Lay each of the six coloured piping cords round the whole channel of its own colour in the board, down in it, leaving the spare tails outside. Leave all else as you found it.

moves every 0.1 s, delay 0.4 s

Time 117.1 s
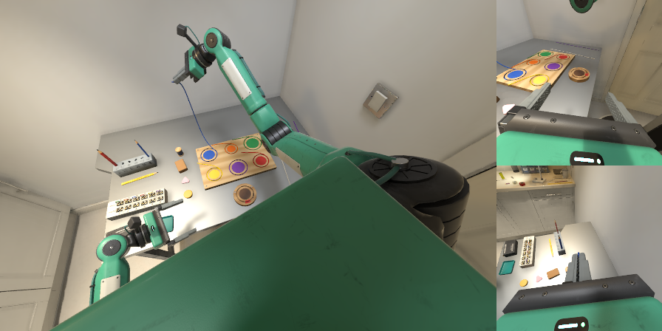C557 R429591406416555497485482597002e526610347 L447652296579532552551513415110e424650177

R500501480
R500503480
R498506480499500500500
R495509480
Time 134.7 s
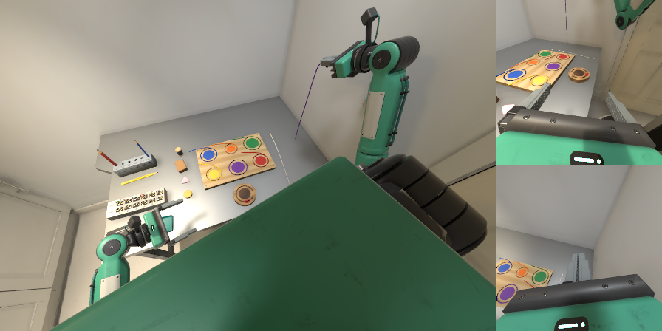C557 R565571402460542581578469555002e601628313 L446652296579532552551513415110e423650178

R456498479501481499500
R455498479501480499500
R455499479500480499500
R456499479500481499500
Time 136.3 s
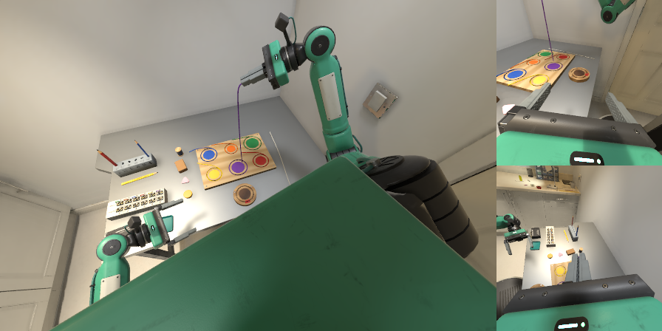C557 R494572372412547502486468594002e585621334 L446652296579532552551513415110e424650177

R486499492
R492500495500501499500
R504504504
R515509514
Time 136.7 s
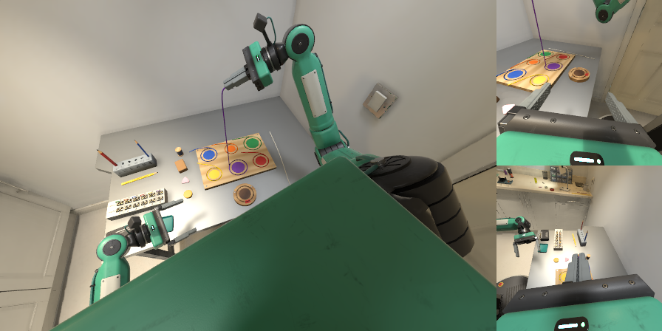C557 R482572367412548493476470592002e576620339 L446652296579532552551513415110e424650177

R520511521
R520510524
R517510527
R515510529
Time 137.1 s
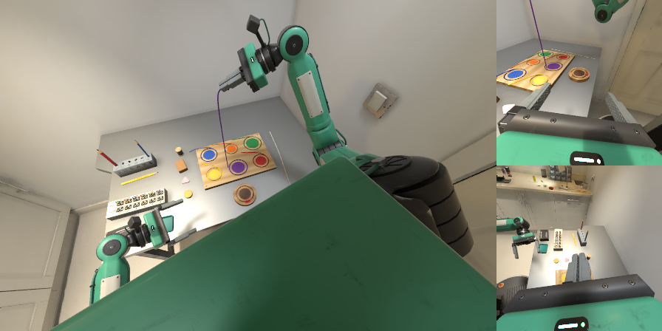C557 R481573368413549494477470593002e575620340 L446652296579532552551513415110e424650177

R513509530e500497503
R511506529500500500500
R508503524
R507501519
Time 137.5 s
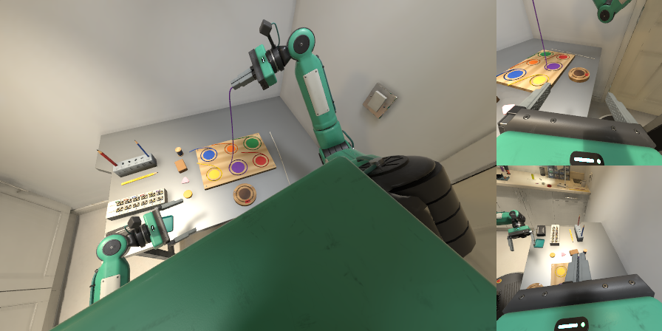C557 R489578379413548493477470593002e579620338 L446652296579532552551513415110e423650177

R509499512
R513498506
R518498501
R522500496
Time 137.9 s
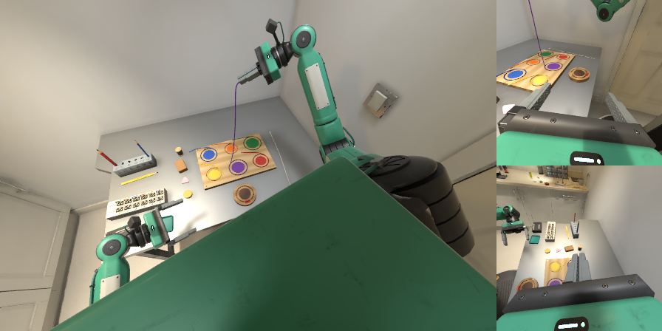C557 R493581390413548493476471593002e580619339 L446652296579532552551513415110e424650177

R522500489
R520501482
R514501473
R507501468
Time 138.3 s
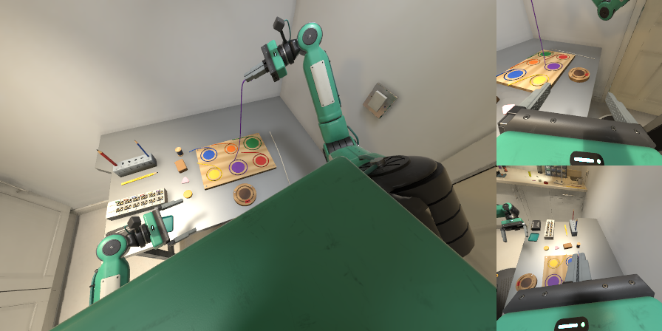C557 R500580393413548494477470593002e582617339 L446652296579532552551513415110e424650177

R504501469e506510485
R505501475e504509487
R512502489
R517502501
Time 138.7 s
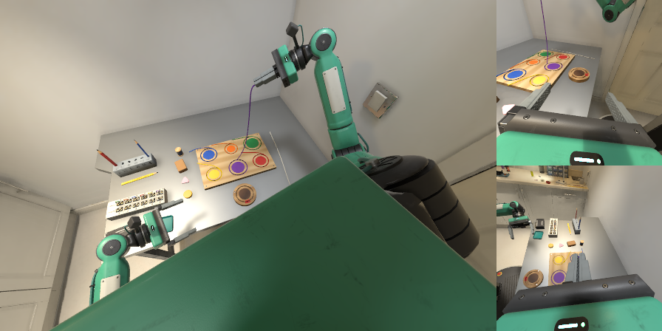C557 R507581385413548494477470593002e589620333 L446652296579532552551513415110e423650177

R513501504
hold
hold
hold
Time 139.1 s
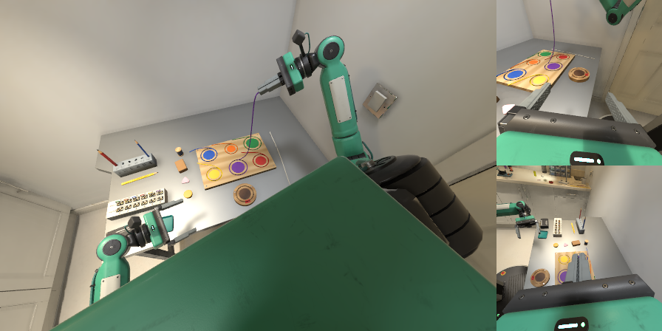C557 R511582378413548494477470593002e593623328 L446652296579532552551513415110e424650177

hold
hold
R500498497
R500498497
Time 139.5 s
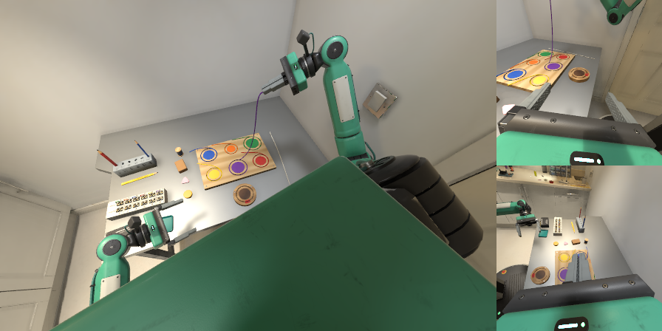C557 R513583379413549493477471593002e594623327 L446652296579532552551513415110e423650177

hold
hold
R501501496
R502504493499501500500
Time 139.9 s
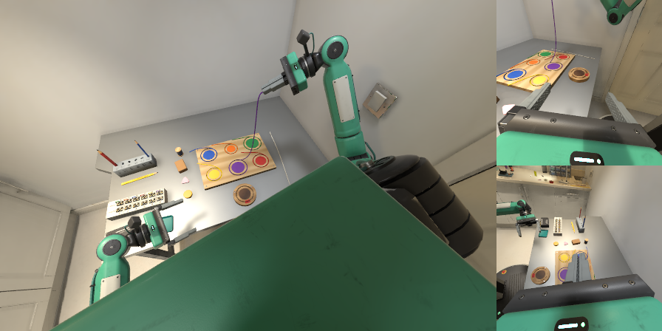C557 R513583378413548493477471593002e594623327 L446652296579532552551513415110e423650177

R502505490
R502504489500501500500
R502503487500501499500
R501503484
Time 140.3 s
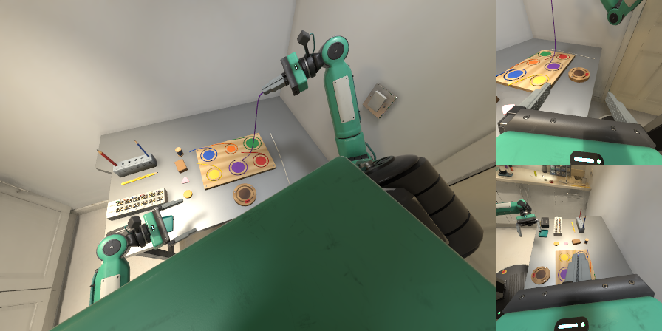C557 R513583378413548494477471593002e594623326 L446652296579532552551513415110e424650177

R499502482500501500500
R497502482
R494501483499501500500
R491500484
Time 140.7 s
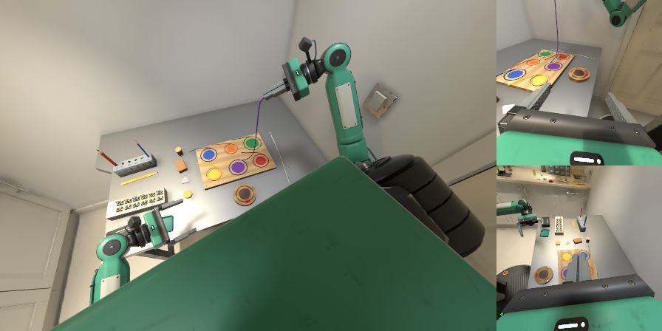C557 R514585373413549495478472593002e596625323 L446652296579532552551513415110e423650177

R488501485500501500500e494506497
R488503485500501500500e493508495
R489506483500501500500
R490509481500501500500
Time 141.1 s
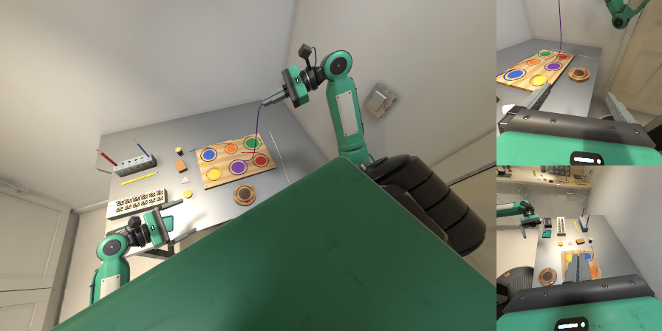C557 R512586367413549496480472594002e597628318 L446652296579532552551513415110e423650177

R490511480500501500500
R490510480499501500500
R488508482
R486506484500501499500
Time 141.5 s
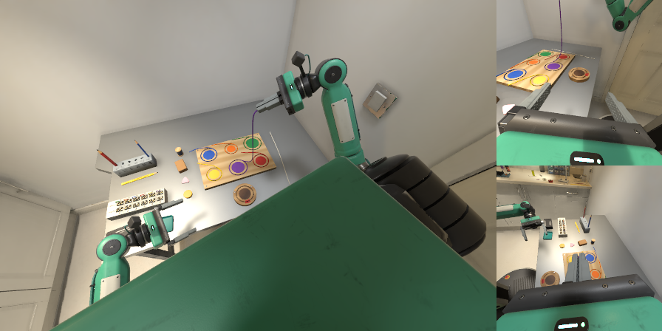C557 R507589360413549497481472594002e595632314 L446652296579532552551513415110e423650177

R483505485500501499500
R480507487499502500500
R477512489499504500500e486511493
R475516491499506500500e484513490
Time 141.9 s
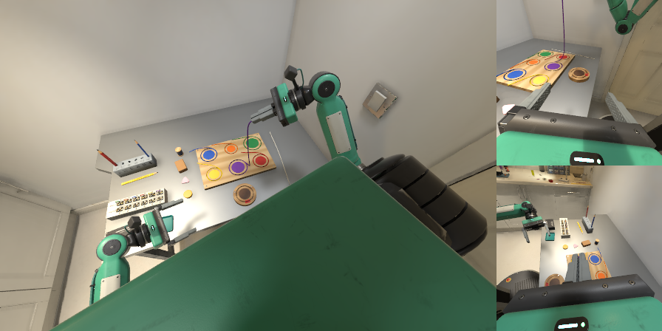C557 R503593353413549498482473595002e594634310 L446652296579532552551513415110e423650178

R474518495498506499500e483512491
R474519499498506499500
R475519504498507499500
R476519509498508499500
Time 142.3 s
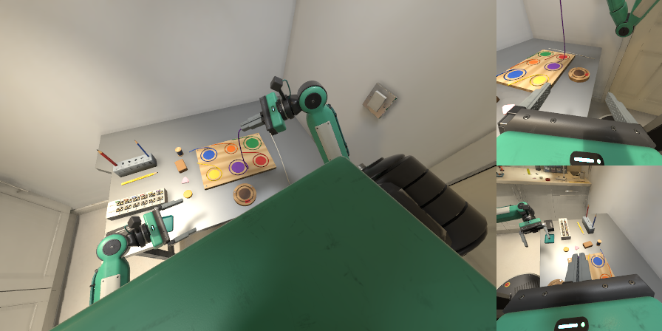C557 R492598349413550502488475596002e589639307 L446652296579532552551513415110e423650178

R478519513498507499500
R480520516498507499500
R484519520498507499500
R489518522498508499500
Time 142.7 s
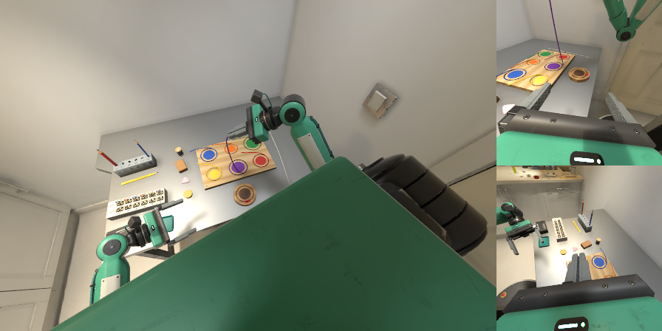C557 R483606350414551508495478597002e583642305 L446652296579532552551513415110e424650178

R494517523498508499500
R498516524498507499500
R502516524498507499500
R506516523498508499500
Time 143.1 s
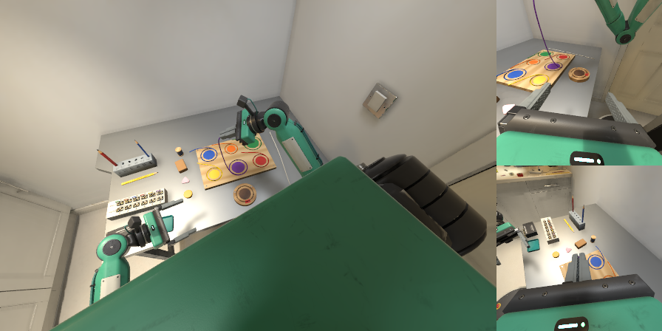C557 R475614358416553514505481598002e576645304 L446652296579532552551513415110e424650178

R511516521497508499500
R514516519498507499500
R516516516498507499500
R518517514498507499500
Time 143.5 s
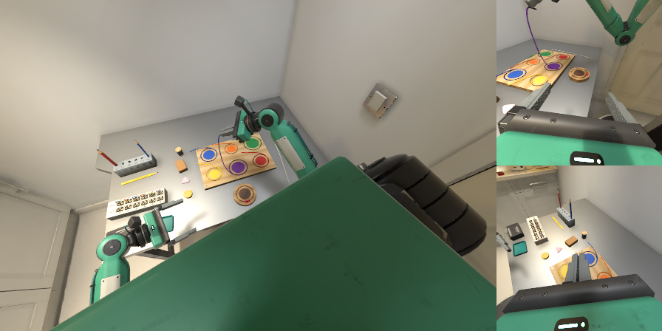C557 R475622368419555521515484598002e573646304 L446652296579532552551513415110e424650177

R519518513498507499500
R520519511498507498500
R522520507498507498500
R523520504498507499500
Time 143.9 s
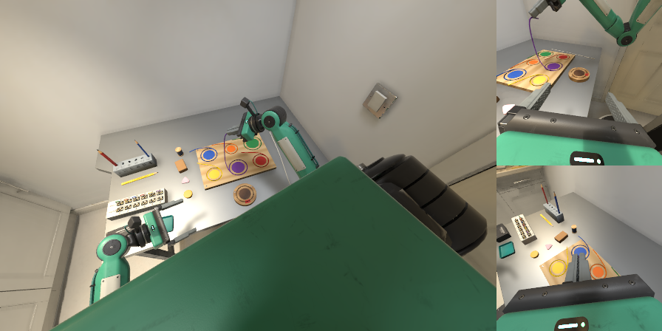C557 R482630377423557528526488596002e575647300 L446652296579532552551513415110e424650177

R525520500498507499500
R525519496498507499500
R524518492498507499500
R522517488498507499500
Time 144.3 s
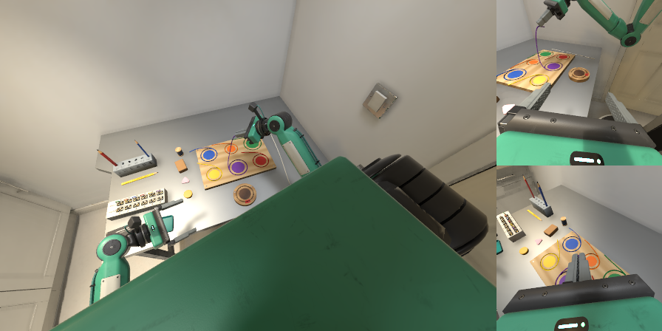C557 R489638380426559533534490593002e578647296 L446652296579532552551513415110e424650177

R520517484498507499500
R518517481498506499500e510501469
R515519478497506499500e508500467
R511519476498507499500e503501465
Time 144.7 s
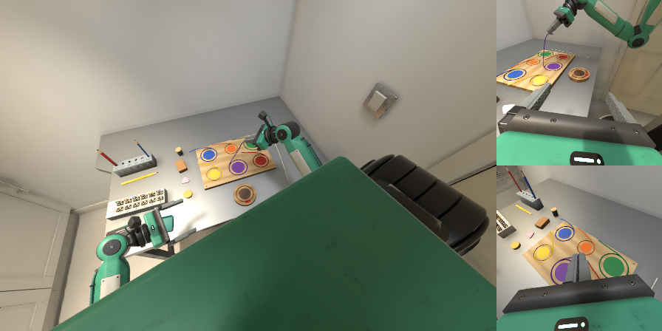C557 R500646379431561538543493590002e583648286 L446652296579532552551513415110e424650178

R507520475498507499500e497501463
R504519475498507499500e494501464
R502519477498507499500e489501466
R501520480498507499500e479504464
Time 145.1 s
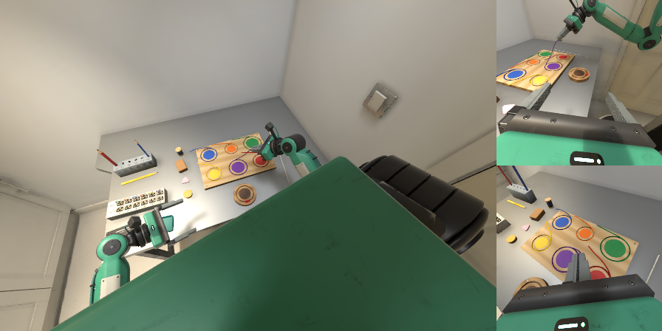C557 R506654371435563542552495586002e586649273 L446652296579532552551513415110e423650178

R499520482497507499500e468505464
R498520484497507498500e469502468
R499518490498507498500e476501477
R502515497498507499500e475502483
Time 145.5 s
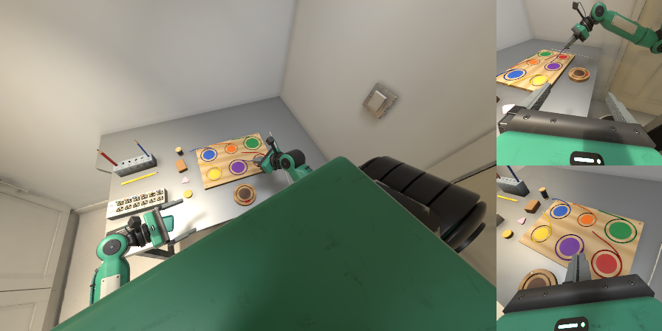C557 R508662361441565547560497580002e584649258 L446652296579532552551513415110e423650178

R506512503498506499500e475503489
R508509505498505499500e479502494
R508510504498505499500
R507511502499505499500
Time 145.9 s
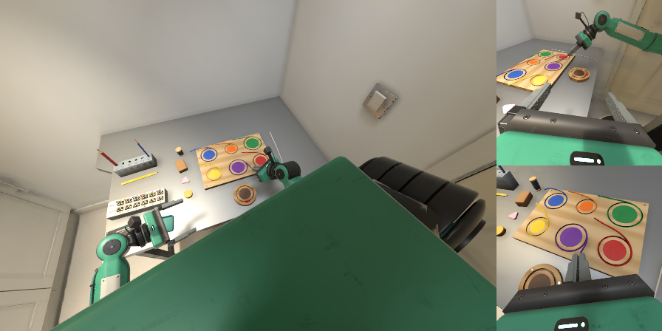C557 R508671356447568550568498574002e573650245 L446652297579532552551513415110e424650178

R505511500499504500500
R504510499
R503508499500501500500
R502505500
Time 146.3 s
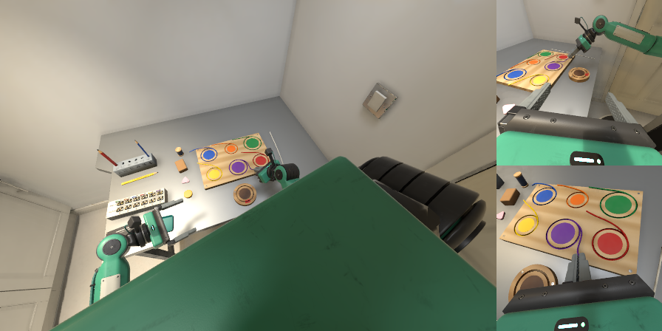C557 R511676358452571552574500568002e564651241 L446652297579532552551513415110e424650178

R501503499
hold
hold
hold
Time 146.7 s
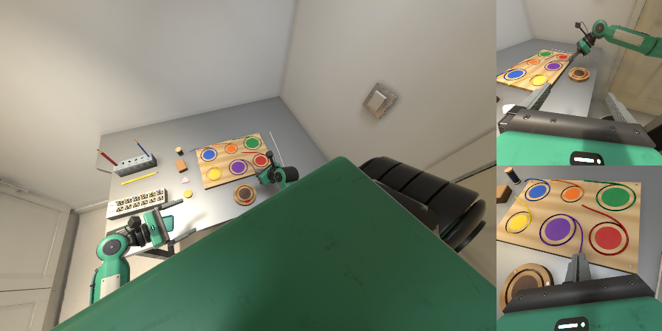C557 R512679358453571553575500566002e563650240 L446652297579532552551513415110e424650178

R500499500
R500499500500500500513
hold
hold
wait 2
